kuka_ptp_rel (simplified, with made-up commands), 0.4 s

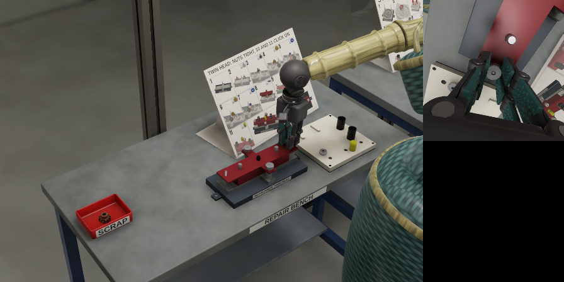R joints 118 54 62 123 -79 -78 151, 609 -216 93, 0 -1 -100, 100 5 0, 20. Torso joints 612. Base. Camera -318 967 1211, 59 -54 -60, -68 -73 0

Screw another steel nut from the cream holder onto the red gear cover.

PTP_REL {A1 0.04, A2 -0.02, A3 -0.06, A4 -0.03, A5 0.11, A6 0.07, A7 0.48}
GRIP(31.0)
